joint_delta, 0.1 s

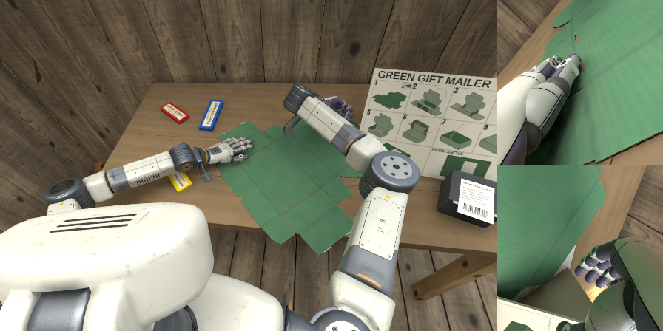R joints 86 24 -86 65 34 -100 2, 691 -308 903, -20 -87 -45, 91 1 -42, 57, tips 15 11 124, 21 83 126, 4 83 125, -12 83 121, -28 85 109. L joints 66 44 -83 98 57 -31 18, 608 81 756, 20 -19 -96, -68 68 -28, 33, tips 55 -104 74, 26 -147 93, 4 -158 96, -18 -148 93, -40 -122 85. Torso joints 563. Base. Camera 44 -145 1533, 58 17 -80, 15 -98 -10

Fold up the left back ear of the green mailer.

R500499500497500502499501t500500501m500500500r500500500l500499500 L492503508532455458558484t500500500i502505506m501507509r501504504 B500500500
